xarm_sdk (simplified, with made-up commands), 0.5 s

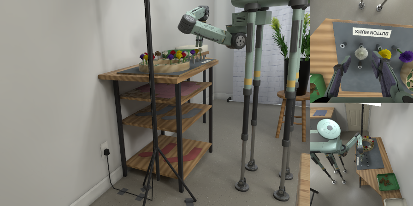R 524 -109 988, 10 2 -99, -11 99 0, 56. Base. Camera -255 1802 1130, 52 -81 -28, -85 -52 -6
arm.set_servo_cartesian([524.0, -109.3, 987.6, 179.8, 6.0, -174.0])
arm.set_gripper_position(399)
base.move(0.0, 0.0, 0.0)

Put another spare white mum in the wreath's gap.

arm.set_servo_cartesian([523.8, -109.2, 935.0, 179.8, 6.1, -174.0])
base.move(-0.1, 0.2, 0.0)
